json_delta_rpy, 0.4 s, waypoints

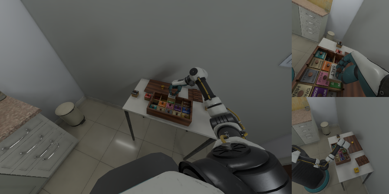R 485 -407 166, -7 21 -98, 79 61 7, 9, tips 15 34 124, 24 57 125, 7 58 125, -10 42 56, -22 42 51. Base. Camera 66 -34 699, 63 -23 -74, -35 -94 0

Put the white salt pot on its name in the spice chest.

{"arm": {"position": {"x": -28.7, "y": -68.5, "z": -35.0}, "rotation": {"roll": 0.3, "pitch": -0.5, "yaw": -0.5}, "grip": 0.00, "thumb": {"thumb_x": 1.0, "thumb_y": 12.0, "thumb_z": -3.8}, "index": {"index_x": -1.4, "index_y": -6.2, "index_z": -2.0}, "middle": {"middle_x": -0.5, "middle_y": -6.6, "middle_z": -2.7}, "ring": {"ring_x": -0.5, "ring_y": -0.5, "ring_z": 0.6}, "little": {"little_x": 0.3, "little_y": 0.0, "little_z": -0.1}}, "base": {"forward": -0.1, "left": 0.0, "turn_left": 0.0}}
